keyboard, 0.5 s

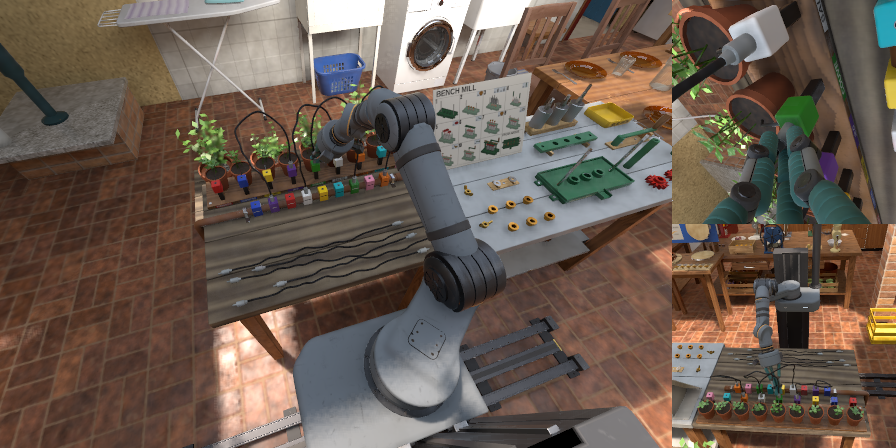R -69 665 776, -40 79 46, 53 61 -60, 11. Base. Head -17 54. Camera 790, 0 81 59, 100 0 0

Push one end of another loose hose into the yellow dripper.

> d12 r26 s13 z16
